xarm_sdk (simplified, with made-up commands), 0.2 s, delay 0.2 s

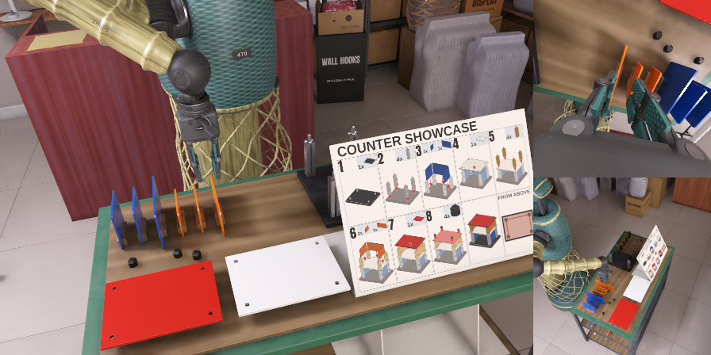R 618 -252 949, -2 1 -100, -16 -99 0, 28. Camera 1474 -425 1491, -78 29 -56, 39 92 -8
arm.set_servo_cartesian([618.3, -252.3, 949.0, -179.8, 1.0, -9.1])
arm.set_gripper_position(210)

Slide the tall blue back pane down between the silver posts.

arm.set_servo_cartesian([583.6, -344.9, 940.6, -180.3, 1.3, -9.6])
arm.set_gripper_position(180)
